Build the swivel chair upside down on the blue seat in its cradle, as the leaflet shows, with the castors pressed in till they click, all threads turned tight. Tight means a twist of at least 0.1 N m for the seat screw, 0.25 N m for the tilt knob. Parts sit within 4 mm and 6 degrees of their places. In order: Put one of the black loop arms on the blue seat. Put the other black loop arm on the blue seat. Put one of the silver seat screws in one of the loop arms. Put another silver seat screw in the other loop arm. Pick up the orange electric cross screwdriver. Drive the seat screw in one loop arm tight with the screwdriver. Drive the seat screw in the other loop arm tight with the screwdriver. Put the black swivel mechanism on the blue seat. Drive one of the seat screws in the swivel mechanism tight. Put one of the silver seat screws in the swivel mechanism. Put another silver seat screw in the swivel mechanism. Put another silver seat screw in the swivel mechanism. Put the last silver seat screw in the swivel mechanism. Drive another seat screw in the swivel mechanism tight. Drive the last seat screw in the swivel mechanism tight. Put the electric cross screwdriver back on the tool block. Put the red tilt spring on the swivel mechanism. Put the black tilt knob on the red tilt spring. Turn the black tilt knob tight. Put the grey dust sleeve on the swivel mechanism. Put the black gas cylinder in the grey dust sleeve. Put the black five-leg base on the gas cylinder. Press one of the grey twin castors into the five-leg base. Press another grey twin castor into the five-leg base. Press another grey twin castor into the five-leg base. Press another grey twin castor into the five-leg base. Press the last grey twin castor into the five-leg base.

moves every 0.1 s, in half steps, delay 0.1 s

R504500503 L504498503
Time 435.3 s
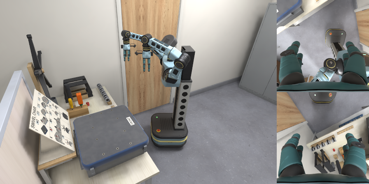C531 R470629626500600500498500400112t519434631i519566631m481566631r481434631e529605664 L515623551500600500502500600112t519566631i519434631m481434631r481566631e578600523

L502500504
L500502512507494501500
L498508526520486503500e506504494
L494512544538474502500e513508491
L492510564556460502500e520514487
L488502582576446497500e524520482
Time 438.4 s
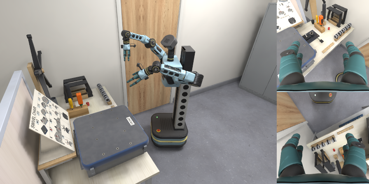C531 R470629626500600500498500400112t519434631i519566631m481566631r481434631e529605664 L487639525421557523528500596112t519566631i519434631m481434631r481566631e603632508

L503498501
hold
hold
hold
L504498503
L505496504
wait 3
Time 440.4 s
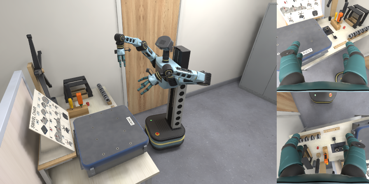C531 R459629582500600500529500404112t519434631i519566631m481566631r481434631e501605634 L507638492418557497497500600112t519566631i519434631m481434631r481566631e623632512

B520506556
B516505544
B511503531
B506502516
hold
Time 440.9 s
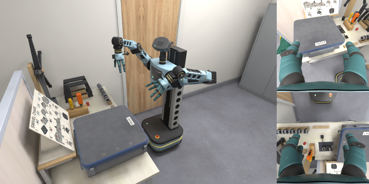C531 R459629557500600500545500411112t519434631i519566631m481566631r481434631e493605619 L521638477420557484480500598112t519566631i519434631m481434631r481566631e632632516

hold
hold
hold
hold
R497514511498494501500 L507518508500506500500t500492500i500508500m500508500r500492500
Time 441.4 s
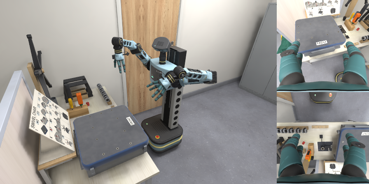C531 R459629558500600500545500411112t519434631i519566631m481566631r481434631e493605619 L521638477420557483480500598112t519566631i519434631m481434631r481566631e631631516

R493530520499486503500e483478548 L512538514499512498500t500488500i500512500m500512500r500488500
R489548534497478504500e470474574 L521566522501522497500t500489500i500512500m500512500r500489500
R485560540496472505500e463480582 L527588529500528496500t500489500i500511500m500511500r500489500
R485562540496470505500e466484580 L532608533502534495500t500489500i500511500m500511500r500489500
R486558537496470505500e467494568 L535620535501538493500t500489500i500511500m500511500r500489500
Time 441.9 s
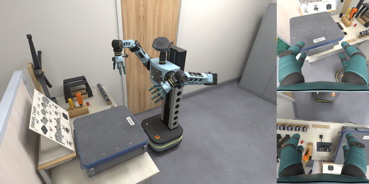C531 R457637562498600499555500417112t519434631i519566631m481566631r481434631e488601632 L525650480419558493492500600086t519551631i519448631m481448631r481552631e635639518

R490546528496476505500e470500553 L537626539501540493500t500489500i500511500m500511500r500489500
R492534523497482504500e475506539 L538628541498542492500t500496500i500504500m500504500r500491500
Re485506522 L537626543498542492500t500496500i500504500m500504500r500496500
R499508510 L538626545498542492500t500499500i500501500m500501500r500500499
L537626546500540491500t500492499i500512499m500512499r500490499
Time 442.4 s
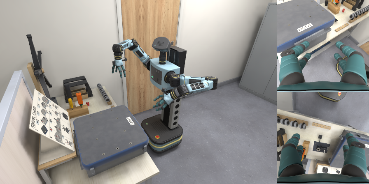C531 R455645567496600496567500426112t519434631i519566631m481566631r481434631e483601640 L533679489423562518523501597064t519539631i519459631m481459631r481540631e639648522

L538626548497540490500t500499500i500503500m500503500r500498500
L538624552497540490500t500492499i500512499m500512499r500488499
L537622555496540489500t500503500i500497500m500497500r500503500
L537620559496540489500i500497500m500497500
L536620562494540489500
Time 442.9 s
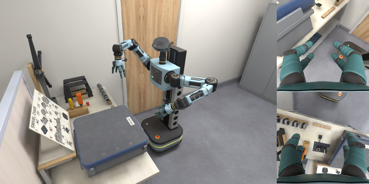C531 R455645567496600496567500426112t519434631i519566631m481566631r481434631e483601640 L540702499434566535547500588053t519535631i519466631m481466631r481534631e638650520

L537618564492540490500r500503500
L537616568492540490500
L538612573492540489500e480504463
L538608577492538489500
L537606580490538490500
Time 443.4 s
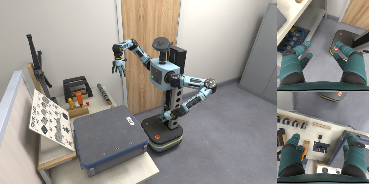C531 R455645567496600497567500426112t519434631i519566631m481566631r481434631e483601640 L548729514452572550572500569059t519538631i519462631m481462631r481538631e635651514

L539602584488538491500
L539600588488538491500
L538596591488538491500e440500428
L538592591486536492500e422504420
L535584588486534492500e413514420
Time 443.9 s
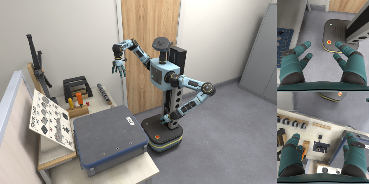C531 R455645567496600497567500426112t519434631i519566631m481566631r481434631e483601640 L556751532470579554588500548059t519538631i519462631m481462631r481538631e624651501

L530572579487528493500e419528435
L525556566491524496500e434532450
L518540549494518497500
L512524534
L506512519497506499500
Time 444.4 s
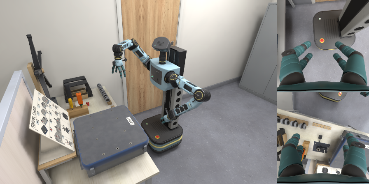C531 R455645567496600497567500426112t519434631i519566631m481566631r481434631e483601640 L561762544481583553594500534059t519538631i519462631m481462631r481538631e611657491

hold
hold
L501500502
hold
hold
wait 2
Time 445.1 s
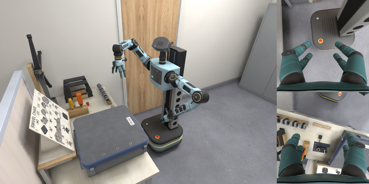C531 R455645567496600497567500426112t519434631i519566631m481566631r481434631e483601640 L561763545482583553595500532059t519538631i519462631m481462631r481538631e610658490

R500498504 L500500500
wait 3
L501500502
B506501503
B517503508
B529506514
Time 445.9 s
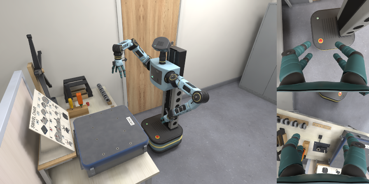C531 R454645566496600496567500426112t519434631i519566631m481566631r481434631e480601638 L561763544482583552595500533059t519538631i519462631m481462631r481538631e609658489

R494504497 B539508519
B548510523
B554512527
B557513528
L500500500 B558512528
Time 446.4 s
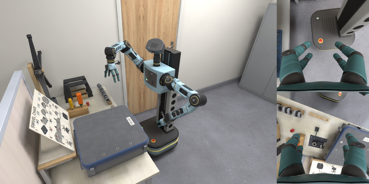C531 R439645541496600496573500432112t519434631i519566631m481566631r481434631e458601613 L547764528478583551592500540059t519538631i519462631m481462631r481538631e599658476

B556512528
B552511526
B545510522
B536507517
B525505512
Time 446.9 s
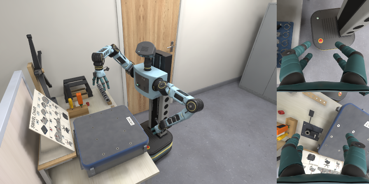C531 R424645511497600496579500439112t519434631i519566631m481566631r481434631e438601587 L533764509473583549587500548059t519538631i519462631m481462631r481538631e591658463

B513502506
hold
hold
hold
hold
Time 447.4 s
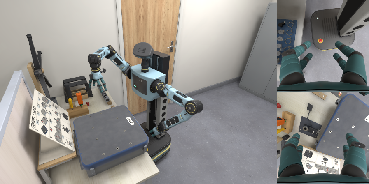C531 R423645507496600496580500440112t519434631i519566631m481566631r481434631e436601584 L531764506472583548587500550059t519538631i519462631m481462631r481538631e590658461

Rt500501500i500499500m500499500r500501500
R492512502500492500500t500512500i500488500m500488500r500512500
R481524503498484501500
R467542502496472502500t500511500i500489500m500489500r500511500
R456558499496464502500t500511499i500490499m500490499r500510499
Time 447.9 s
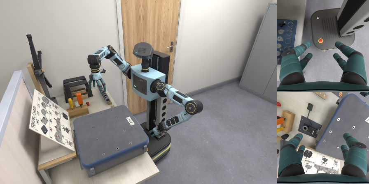C531 R420647506497600495583500444095t519445631i519556632m481556632r481444632e433602584 L531764505472583548587500550059t519538631i519462631m481462631r481538631e590658461

R447572499496458502500t500501500i500499500m500499500r500501500
R443580497496454502500t500508501i500487501m500487501r500513501
R441584496496452500500t500504500i500496500m500496500r500504500
R439588497494450501500t500504499
R436594499494450501500t500503500i500495500m500495500r500505500
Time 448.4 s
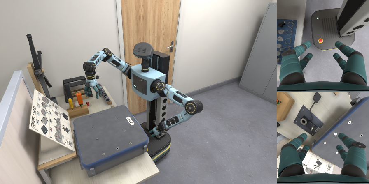C531 R408665505499600492597499476074t519455631i519545632m481545632r481455632e424610585 L531764505472583548587500550059t519538631i519462631m481462631r481538631e590658461

R434600500495450503500t500515499i500476497m500476497r500524497
R431606499496450502500t500499500i500500499m500500499r500500499
R430612497496450502500
R428618498496452500500t500492500i500512500m500512500r500488500
R429622500496452500500
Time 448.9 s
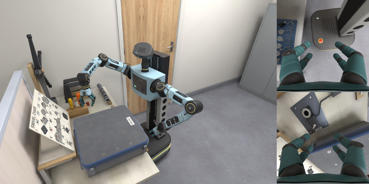C531 R396684504502599490600499508069t519456631i519541631m481541631r481459631e415624583 L531764505472583548587500550059t519538631i519462631m481462631r481538631e590658461

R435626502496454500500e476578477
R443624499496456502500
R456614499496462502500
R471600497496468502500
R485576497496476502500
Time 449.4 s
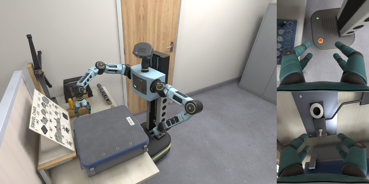C531 R383711503506599489591499541073t519455631i519545631m481545631r481455631e412640577 L531764505472583548587500550059t519538631i519462631m481462631r481538631e590658461

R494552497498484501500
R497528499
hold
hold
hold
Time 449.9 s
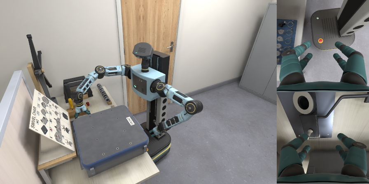C531 R382718502507599488588499547073t519455631i519545631m481545631r481455631e411644576 L531764505472583548587500550059t519538631i519462631m481462631r481538631e590658461

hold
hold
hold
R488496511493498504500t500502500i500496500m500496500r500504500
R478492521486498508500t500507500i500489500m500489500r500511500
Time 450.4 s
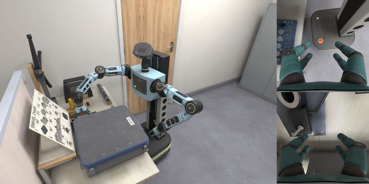C531 R382718502507599488588500547073t519455631i519545631m481545631r481455631e411644576 L531764505472583548587500550059t519538631i519462631m481462631r481538631e590658461

R469488531481498511500t500503500i500495500m500495500r500505500
R467490532478496510500t500499500i500502500m500502500r500498500
R466498525478496510500t500497500
R468510520480496509500
R468522513481496506500
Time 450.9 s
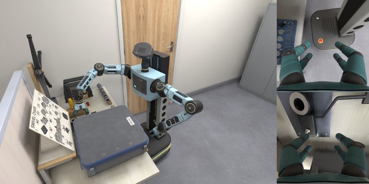C531 R375717507500597474586513549069t519457631i519542631m481542631r481458631e407642588 L531764505472583548587500550059t519538631i519462631m481462631r481538631e590658461

R470530507482496505500
R476534497488496502500
R484536488493498499500
R492538481498498496500
R494544476501498493500
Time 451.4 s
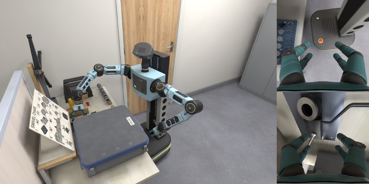C531 R370722506499594465585520549070t519457631i519543631m481543631r481456630e406647589 L531764506472583548587500550059t519538631i519462631m481462631r481538631e590658461

R494554476r500502501
R494560476506500490500r500505502
R496538480r500507501
R499526487r500503501
R500524491r500501500
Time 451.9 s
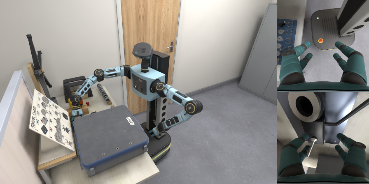C531 R369731501503594467585515550070t519457631i519543631m481543631r481458631e408656580 L531764505472583548587500550059t519538631i519462631m481462631r481538631e590658461

R498528492r500499500
R497528495500500500500
R498534496
hold
R500532500
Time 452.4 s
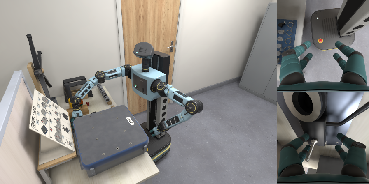C531 R368733500500594466585518549068t518459630i519543631m481543631r481457631e410659578 L532764506472583548587500550059t519538631i519462631m481462631r481538631e589658461

hold
Rt501497502
hold
Rt501496502
Rt501496502
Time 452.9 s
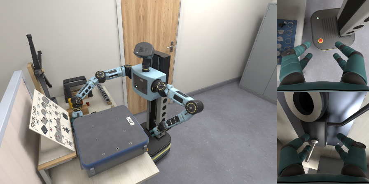C531 R368733500498594465585520549069t518457631i519543631m481543631r481457631e410658578 L532764506472583548587500550059t519538631i519462631m481462631r481538631e589658461

hold
Rt501496502
hold
R501524502
R500508500504500491500
R501496502505500493500t501500502
R501486502506500494500t501500501
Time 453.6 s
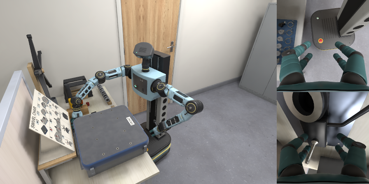C531 R368734500499594466585518549072t519455632i519543631m481543631r481457631e410658578 L531764506472583548587500550059t519538631i519462631m481462631r481538631e590658461

R498480505505500497500
R498476513504500503500t500499500
R495476521505500509500t500500499
R493480529505500513500t499501499
R490486535504500516500
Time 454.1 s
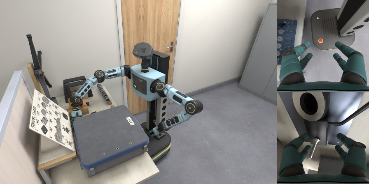C531 R367730501497595469585518549071t519456632i519543631m481543631r481457631e408654580 L531764505472583548587500550059t519538631i519462631m481462631r481538631e590658461

R487490539505502518500 L501500502
R485492540506502519500e490476535
R486492542507504521500e489484538
R486494542507504521500e490488535
R487494539506504519500e491492534
